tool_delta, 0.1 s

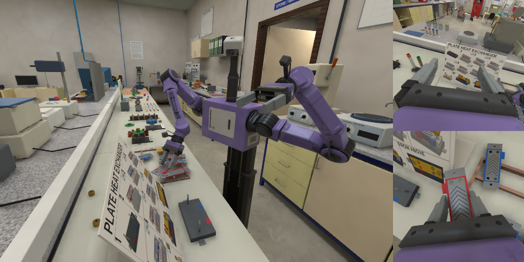R -145 464 805, -36 80 -48, -81 -1 59, 51. L 165 94 511, -82 31 -47, -49 4 87, 94. Base. Camera 1505, 1 33 94, 100 -2 0

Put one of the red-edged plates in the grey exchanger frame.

R513425509517500479490 L500500501 B500500500
